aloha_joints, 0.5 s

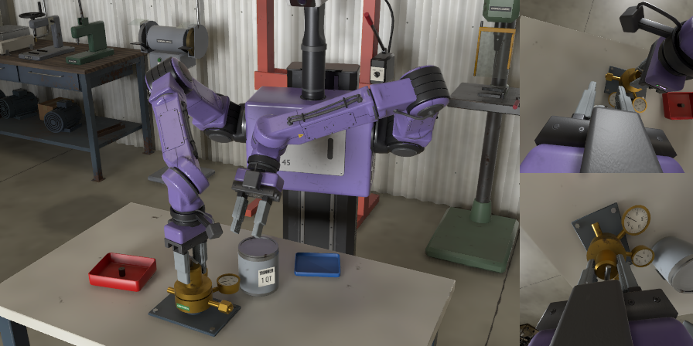R joints 132 13 31 78 -13 -77 164, 582 -156 912, 0 0 -100, -92 39 0, 39. L joints 130 12 67 103 65 72 -115, 529 -51 997, 63 -10 -77, -16 -99 0, 38. Torso joints 654. Base. Camera 1606 274 1607, -89 -24 -39, -26 97 -2
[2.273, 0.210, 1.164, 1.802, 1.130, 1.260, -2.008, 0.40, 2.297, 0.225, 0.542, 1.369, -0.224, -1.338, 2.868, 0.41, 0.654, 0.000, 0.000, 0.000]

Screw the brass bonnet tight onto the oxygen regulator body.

[2.270, 0.207, 1.162, 1.801, 1.127, 1.257, -2.005, 0.40, 2.268, 0.260, 0.593, 1.366, -0.280, -1.362, 2.407, 0.71, 0.656, 0.000, 0.000, 0.000]
